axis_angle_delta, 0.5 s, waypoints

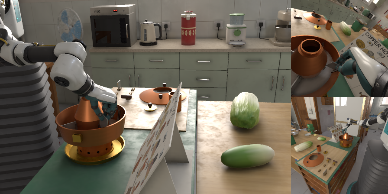R 422 -616 175, -2 19 -98, 94 34 4, 0, tips 15 39 124, 24 52 125, 6 53 125, -10 43 56, -22 42 51. Base. Camera 422 -1490 567, 15 92 -36, 98 -17 -4

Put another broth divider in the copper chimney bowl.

position: -0.4 0.6 -1.0; rotation: -0.89 -0.45 0.02 5.1; gripper: 0.0; thumb: 0.3 1.6 -0.6; index: -0.2 -0.9 -0.4; middle: 0.0 -0.6 -0.3; ring: 0.0 -0.1 0.0; little: 0.0 0.0 0.0
base: 0.0 0.0 0.0
